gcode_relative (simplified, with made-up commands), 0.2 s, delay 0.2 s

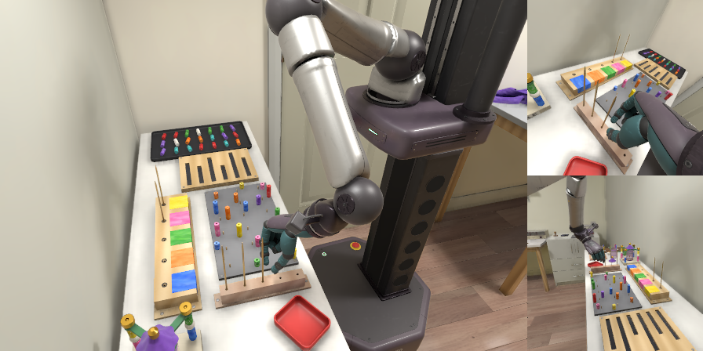R 475 277 71, 32 13 -94, 38 -92 0, 3, tips 14 34 124, 16 59 125, 7 44 75, -10 40 66, -21 39 60. Base. Camera 614 699 611, -23 -78 -59, -96 29 -1

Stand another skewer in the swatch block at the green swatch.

G91 G1 X1.9 Y0.9 Z-0.4 A0.0 B0.0 C0.0 S2.7
